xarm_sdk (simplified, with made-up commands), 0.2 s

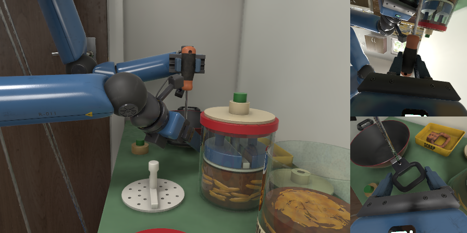R 416 -92 58, 64 52 -57, 63 -78 -1, 83. L 432 -58 232, -27 -96 -2, 96 -27 0, 33. Base. Camera 239 -651 252, 26 94 -23, 96 -26 3
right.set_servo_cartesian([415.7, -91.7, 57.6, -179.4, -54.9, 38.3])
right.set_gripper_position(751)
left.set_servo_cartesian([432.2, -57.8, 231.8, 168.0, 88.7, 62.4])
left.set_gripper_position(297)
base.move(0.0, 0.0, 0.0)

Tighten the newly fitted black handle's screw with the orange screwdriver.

right.set_servo_cartesian([416.6, -91.6, 58.7, -180.0, -55.1, 39.3])
right.set_gripper_position(669)
left.set_servo_cartesian([430.8, -57.9, 226.8, 164.5, 87.6, 48.5])
left.set_gripper_position(3)
base.move(0.2, 0.0, 0.0)
